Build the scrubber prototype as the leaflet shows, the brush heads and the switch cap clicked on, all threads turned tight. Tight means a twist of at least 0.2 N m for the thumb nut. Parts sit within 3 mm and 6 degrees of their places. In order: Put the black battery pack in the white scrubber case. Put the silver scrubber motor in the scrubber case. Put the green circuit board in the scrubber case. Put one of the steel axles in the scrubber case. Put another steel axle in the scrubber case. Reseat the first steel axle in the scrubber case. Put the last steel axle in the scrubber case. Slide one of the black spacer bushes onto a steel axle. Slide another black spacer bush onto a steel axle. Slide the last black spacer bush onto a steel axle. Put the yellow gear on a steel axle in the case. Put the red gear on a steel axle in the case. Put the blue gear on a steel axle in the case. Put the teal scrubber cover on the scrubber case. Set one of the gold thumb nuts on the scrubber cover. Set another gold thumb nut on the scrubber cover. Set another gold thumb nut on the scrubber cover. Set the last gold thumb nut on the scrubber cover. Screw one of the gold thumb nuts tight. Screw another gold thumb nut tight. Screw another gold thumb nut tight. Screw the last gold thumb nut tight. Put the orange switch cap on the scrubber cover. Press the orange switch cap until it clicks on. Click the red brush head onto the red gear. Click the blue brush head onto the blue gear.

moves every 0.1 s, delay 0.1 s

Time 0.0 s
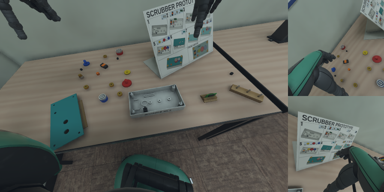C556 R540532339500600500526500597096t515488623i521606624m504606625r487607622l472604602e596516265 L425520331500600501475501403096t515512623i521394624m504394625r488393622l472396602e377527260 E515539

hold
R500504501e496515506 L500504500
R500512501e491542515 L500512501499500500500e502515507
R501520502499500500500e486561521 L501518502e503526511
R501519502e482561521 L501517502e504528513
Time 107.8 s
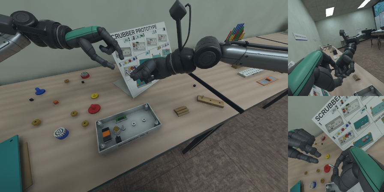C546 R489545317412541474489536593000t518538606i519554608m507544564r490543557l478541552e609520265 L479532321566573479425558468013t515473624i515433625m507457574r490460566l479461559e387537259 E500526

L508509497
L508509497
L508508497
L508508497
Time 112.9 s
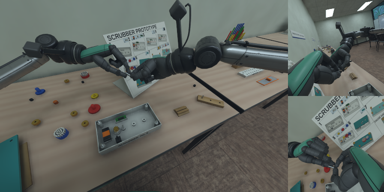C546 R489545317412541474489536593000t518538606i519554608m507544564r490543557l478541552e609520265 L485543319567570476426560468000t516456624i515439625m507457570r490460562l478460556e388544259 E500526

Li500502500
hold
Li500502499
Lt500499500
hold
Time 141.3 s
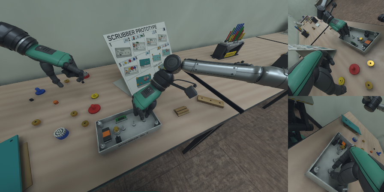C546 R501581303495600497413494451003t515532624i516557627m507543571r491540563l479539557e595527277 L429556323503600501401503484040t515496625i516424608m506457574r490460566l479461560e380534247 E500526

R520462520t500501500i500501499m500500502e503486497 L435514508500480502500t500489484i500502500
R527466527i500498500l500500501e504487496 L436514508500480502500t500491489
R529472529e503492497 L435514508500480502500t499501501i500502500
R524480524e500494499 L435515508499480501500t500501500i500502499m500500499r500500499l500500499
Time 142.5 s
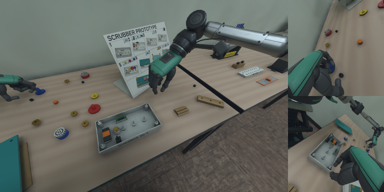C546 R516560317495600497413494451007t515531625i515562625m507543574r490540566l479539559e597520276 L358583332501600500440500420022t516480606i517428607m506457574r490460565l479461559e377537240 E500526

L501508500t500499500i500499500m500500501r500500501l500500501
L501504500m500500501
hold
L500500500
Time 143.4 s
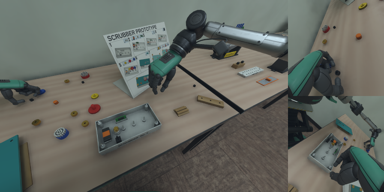C546 R516560317495600497413494451007t515531625i515562625m507543574r490540566l479539559e597520276 L357589332500600500440500420018t517477606i517430608m506457574r490460566l478461560e377538240 E500526

L499508501t500498500i500502500
L500505500
L500502500t500502500i500502500
Lt500499499i500504499m500500498r500500498l501500498
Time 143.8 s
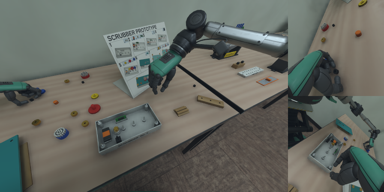C546 R516560317495600497413494451007t515531625i515562625m507543574r490540566l479539559e597520276 L357592333500600500440500420013t517474606i518433607m506457574r490460566l478461560e378540242 E500526

R500500500 Lt501496498i501506498m500500497r500500497
Lt501495498m500500497r500500497l501500497
L500501499t500496500i500502500m500500497r500500497
Lt500499501i500502501m500500497r500500497l500500497
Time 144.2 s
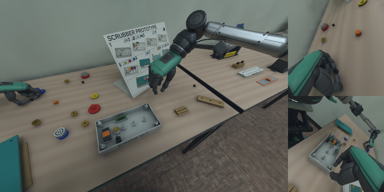C546 R516560317495600497413494451007t515531625i515562625m507543574r490540566l479539559e597520276 L357592333500600500440500420007t518470604i518439605m506457571r490460563l479461557e378540242 E500526

L500499500m500500497r500500497
Lm500500497l500499498
Lt500499500i500502500m500499498r499499498
Ll500499499
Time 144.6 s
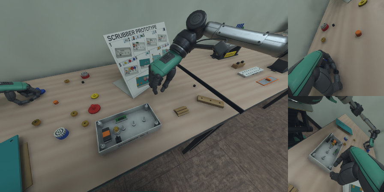C546 R516560317495600497413494451007t515531625i515562625m507543574r490540566l479539559e597520276 L357592333500600500440500420006t518470605i518440606m506457567r491460560l479460554e378540242 E500526

Lr500498500
Lt500499500m500500501
Li500501500r500499501l500500501
hold
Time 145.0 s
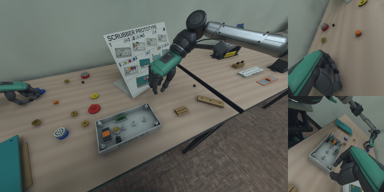C546 R516560317495600497413494451007t515531625i515562625m507543574r490540566l479539559e597520276 L357592333500600500440500420004t517468605i518441606m506456567r490458560l479459554e378540242 E500526

Li500502500m500500501
hold
Lt500499500
L500500500
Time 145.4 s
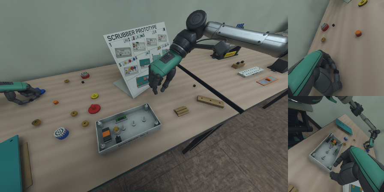C546 R516560317495600497413494451007t515531625i515562625m507543574r490540566l479539559e597520276 L357592333500600500440500420004t517468606i518442607m506456568r490458560l478459554e378540242 E500526

L500491500i500502500
L501475500e497490500
L510460500500504500500t500499500e497486499
L525453500500511500500i500503499
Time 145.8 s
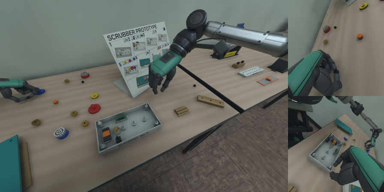C546 R516560317495600497413494451007t515531625i515562625m507543574r490540566l479539559e597520275 L357585332500600500440500420003t517468606i518442607m506456568r490458560l478459554e378538241 E500526

L542461500500518500500t500498499
L556478500500524500500
L565492499500527500500
L568499496499527499500
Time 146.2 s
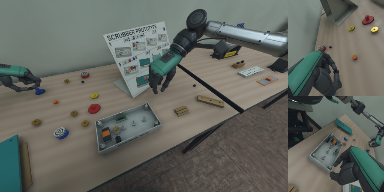C546 R516559317495600497413494451007t515531625i515562625m507543574r490540566l479539559e597520276 L376572333499600501420500440002t517467606i518442608m506456568r490458560l478459554e377534242 E500526

L567500491499525499500
L567500486500522499500e500500500
L565500481500518499500
L564500477500515499500
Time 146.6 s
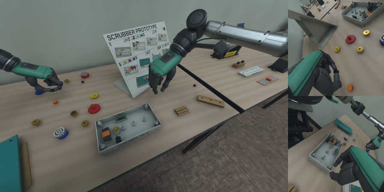C546 R516559317495600497413494451007t515531625i515562625m507543574r490540566l479539559e597520275 L404572328499600500404499471002t517467606i518442608m506456568r490458560l478459554e378536243 E500526

L563501474499513499500
L563500473499511499500
L562500472499511499500
L562500471500511498500e502501505
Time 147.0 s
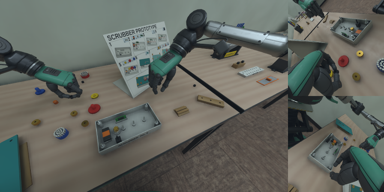C546 R516560317495600497413494451007t515531625i515562625m507543574r490540566l479539559e597520275 L430572317499600500401499489002t517467606i518442608m506456568r490458560l478459554e377536241 E500526

L562500471500510498500e504501510
L562500471500510499500
L562500471499511499500
L561500471499511499500
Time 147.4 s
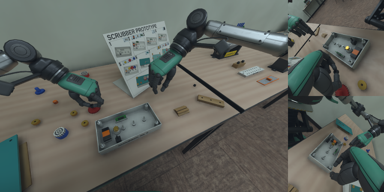C546 R516559317495600497413494451007t515531625i515562625m507543574r490540566l479539559e597520275 L456572305499600500400499505002t517467606i518442608m506456568r490458560l478459554e379537245 E500526

L557504473500510499500
L550513477500508499500e517509524
L535520483500506500500
L518520491
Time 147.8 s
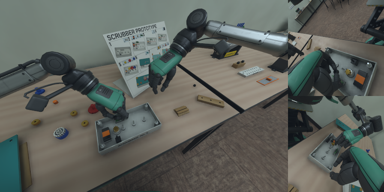C546 R516559317495600497413494451007t515531625i515562625m507543574r490540566l479539559e597520275 L478576295500600500402500518002t517467606i518442608m506456568r490458560l478459554e386541256 E500526

L506517496500501499500
L501511499
L500506500
L500502500
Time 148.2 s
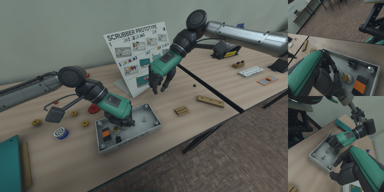C546 R516560317495600497413494451007t515531625i515562625m507543574r490540566l479539559e597520275 L481582293500600500402500520002t517467606i518442608m506456568r490458560l478459554e388544258 E500526

L500501500
hold
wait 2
L500501500
L500502501
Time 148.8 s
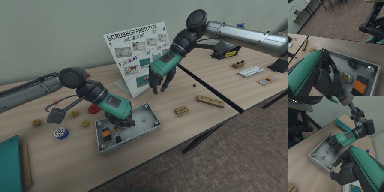C546 R516560317495600497413494451007t515531625i515562625m507543574r490540566l479539559e597520276 L481583293500600500402500520002t517467606i518442608m506456568r490458560l478459554e388545258 E500526

hold
L501500500t501500500
hold
hold
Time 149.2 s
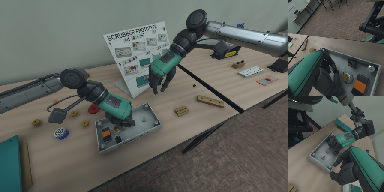C546 R516560317495600497413494451007t515531625i515562625m507543574r490540566l479539559e597520275 L481583294500600500402500520002t518467606i518442608m506456568r490458560l478459554e388545258 E500526

hold
L500500500
L500501500
L500502500
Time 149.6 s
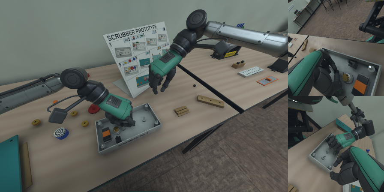C546 R516560317495600497413494451007t515531625i515562625m507543574r490540566l479539559e597520276 L482583294500600500402500520003t518467606i518442608m506456568r490458560l478459554e388545258 E500526

L500502500
L500502500
L500502500
L500505500
